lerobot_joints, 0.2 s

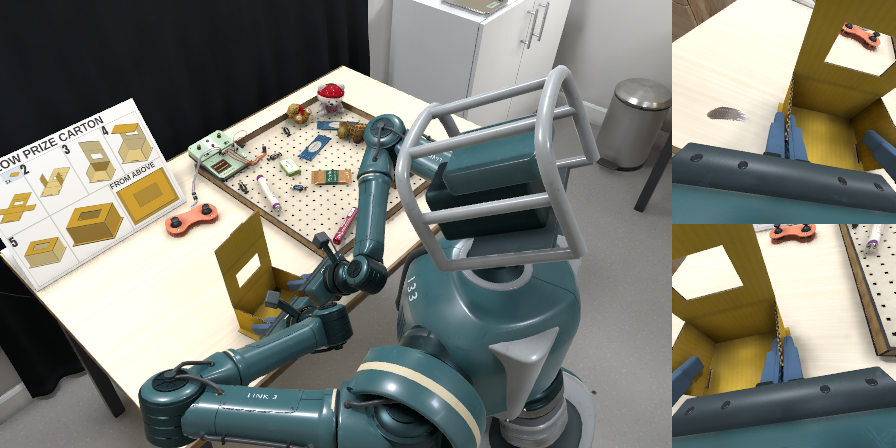R joints 91 20 -116 131 -154 96 120, 418 -56 793, 80 -1 -60, -1 -100 0, 2. L joints 86 26 -113 134 -159 96 114, 417 72 794, 80 -1 -60, -1 -100 0, 2. Torso joints 255. Base. Camera -49 569 1712, 36 -62 -69, -87 -50 -1
{"right_j1.pos": 90.5, "right_j2.pos": 20.3, "right_j3.pos": -116.0, "right_j4.pos": 131.0, "right_j5.pos": -154.4, "right_j6.pos": 96.1, "right_j7.pos": 119.8, "right_grip.pos": 2, "left_j1.pos": 86.0, "left_j2.pos": 26.3, "left_j3.pos": -112.8, "left_j4.pos": 133.7, "left_j5.pos": -159.4, "left_j6.pos": 96.4, "left_j7.pos": 114.3, "left_grip.pos": 2, "t1.pos": 254.8, "forward.pos": 0.0, "left.pos": 0.0, "turn_left.pos": 0.0}

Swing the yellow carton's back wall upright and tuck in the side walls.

{"right_j1.pos": 90.2, "right_j2.pos": 19.5, "right_j3.pos": -117.4, "right_j4.pos": 131.1, "right_j5.pos": -156.9, "right_j6.pos": 97.5, "right_j7.pos": 120.5, "right_grip.pos": 0, "left_j1.pos": 86.9, "left_j2.pos": 25.3, "left_j3.pos": -114.8, "left_j4.pos": 134.0, "left_j5.pos": -160.8, "left_j6.pos": 96.9, "left_j7.pos": 116.5, "left_grip.pos": 1, "t1.pos": 253.4, "forward.pos": -0.3, "left.pos": -0.2, "turn_left.pos": 0.0}
